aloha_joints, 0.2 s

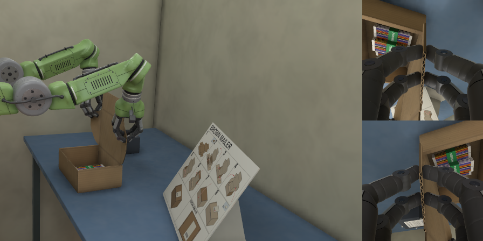R joints 3 11 72 30 74 -139 -108, 598 -143 197, 5 33 -94, -97 25 3, 0, tips 18 -7 144, 18 5 144, -18 6 144, -18 -6 144. L joints 4 9 74 30 74 -140 -107, 592 151 196, 6 -33 -94, 96 28 -4, 0, tips 18 7 144, 18 -5 143, -18 -6 144, -18 6 144. Torso joints 701. Base. Camera 75 -1371 603, 50 83 -25, 87 -49 9
[0.071, 0.149, 1.283, 0.528, 1.291, -2.435, -1.862, 0.00, 0.018, 0.007, 0.144, 0.018, -0.005, 0.143, -0.018, -0.006, 0.144, -0.018, 0.006, 0.144, 0.057, 0.187, 1.253, 0.516, 1.287, -2.427, -1.888, 0.00, 0.018, -0.007, 0.144, 0.018, 0.005, 0.144, -0.018, 0.006, 0.144, -0.018, -0.006, 0.144, 0.701, 0.000, 0.000, 0.000]

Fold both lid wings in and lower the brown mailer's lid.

[0.028, -0.098, 1.436, 0.681, 1.121, -2.292, -1.564, 0.00, 0.018, -0.020, 0.125, 0.018, 0.033, 0.114, -0.018, 0.033, 0.112, -0.018, -0.033, 0.112, 0.018, -0.055, 1.414, 0.652, 1.130, -2.294, -1.583, 0.00, 0.018, 0.021, 0.125, 0.018, -0.034, 0.112, -0.018, -0.033, 0.113, -0.018, 0.034, 0.112, 0.701, 0.000, 0.000, 0.000]
